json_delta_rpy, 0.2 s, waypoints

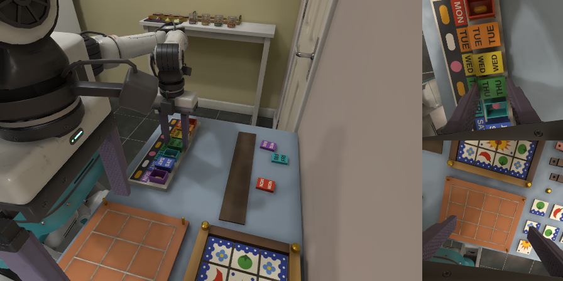R 317 -209 224, 0 0 -100, 0 -100 0, 128. L 300 203 41, 1 0 -100, 99 -10 1, 46. Base. Camera 474 -357 504, -9 78 -62, 99 14 3

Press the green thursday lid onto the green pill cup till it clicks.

{"right": {"position": {"x": 1.2, "y": -0.1, "z": -1.0}, "rotation": {"roll": -0.1, "pitch": 0.1, "yaw": 0.0}}, "left": {"position": {"x": 0.0, "y": 0.0, "z": -16.0}, "rotation": {"roll": 0.0, "pitch": 0.4, "yaw": 0.0}, "grip": 0.28}, "base": {"forward": 0.0, "left": -0.2, "turn_left": 0.0}}
